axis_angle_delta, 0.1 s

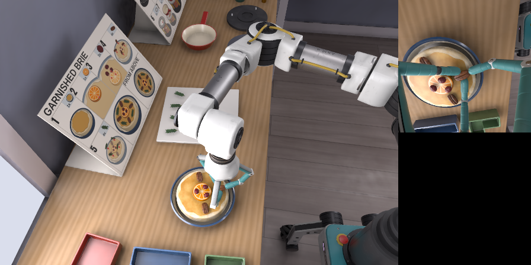R 552 -34 27, 0 0 -100, -72 69 0, 18, tips 0 -15 166, 14 7 167, -13 8 167. Camera 548 341 841, 8 -58 -81, -100 -8 -5

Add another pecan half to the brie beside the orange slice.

position: 0.1 -0.1 -0.5; rotation: 0.50 -0.86 0.11 0.1; gripper: 1.5; thumb: 0.0 0.1 0.0; index: -0.1 -0.1 0.0; middle: 0.1 -0.1 0.0
